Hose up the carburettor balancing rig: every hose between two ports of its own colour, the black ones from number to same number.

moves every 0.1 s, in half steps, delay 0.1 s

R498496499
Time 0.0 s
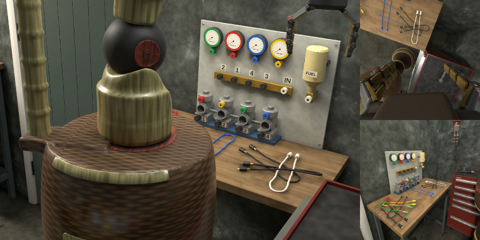C523 R593575538500600500598500481132e512454494

B503502500
B511509500
B521517500
B529522500
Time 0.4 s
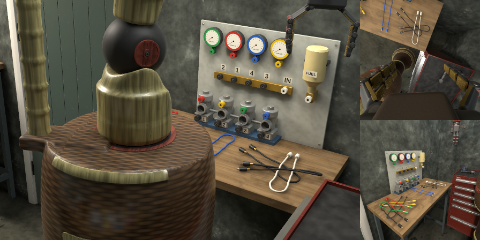C523 R592575539500600501598500481132e511454496

B532524500
B529523500
B521517500
B511508500
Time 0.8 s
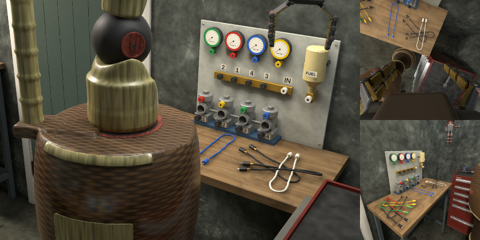C523 R584575554500600500598500481132e504454509

hold
hold
hold
hold
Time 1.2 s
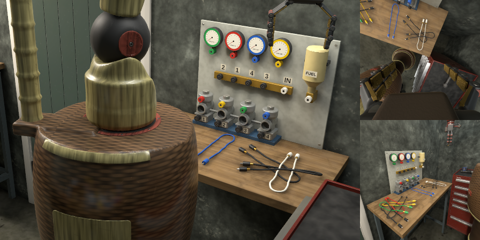C523 R584575554500600501598500481132e502454511

hold
hold
R495496497
hold
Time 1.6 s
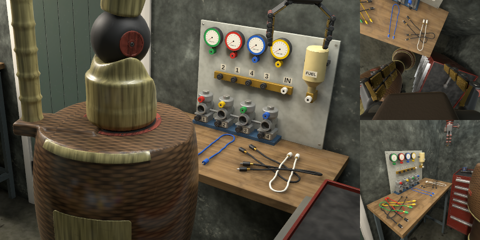C523 R584575556500600500598500482132e503455512

hold
hold
R496498501
R496506501e503510503
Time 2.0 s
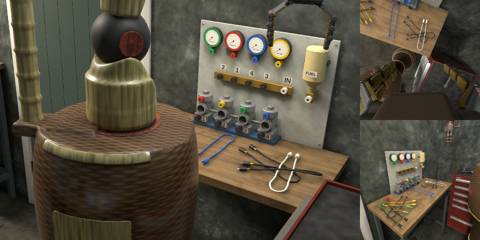C523 R584575555500600500598500481132e503454512

R496518499e503522503
R497530497e503536503
R497538497e505544503
R497548497e507548504
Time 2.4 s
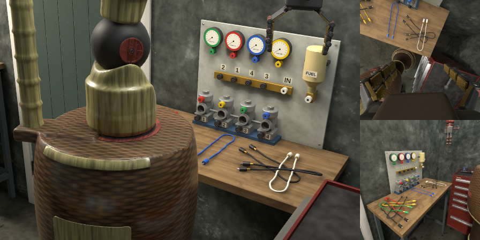C523 R584580556500600500598500481132e503458512

R497552497e507548504
R498546499e505548505
R498544499e505548503
R496542499e503548503
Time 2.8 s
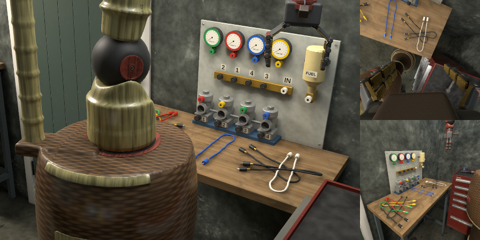C523 R584590556500600500598500481132e504467512

R495544497e503548503
R497538497e502546501
R497540497e503546503
R498540499e505546503
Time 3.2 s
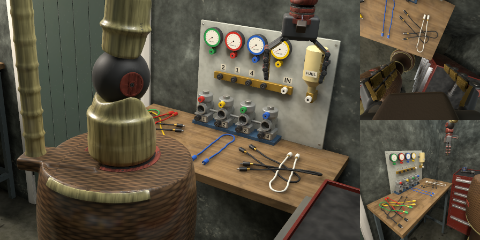C523 R584600556500600500598500481132e503477512

R498542499e505546503
R498540499e503546503
R498540499e502546501
R498542499e503546503
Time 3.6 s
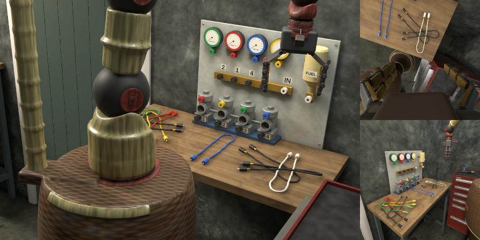C523 R584609556500600500598500481132e503485513

R498540499e503546503
R497540497e503546503
R497540497e502546501
R498540499e503546503
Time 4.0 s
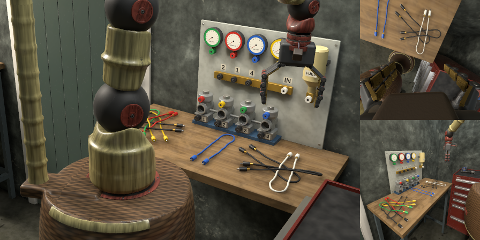C523 R584617556500600500598500481132e503495512

R498536499e501544502
R498526499e498542501
R498514499e498528501
hold
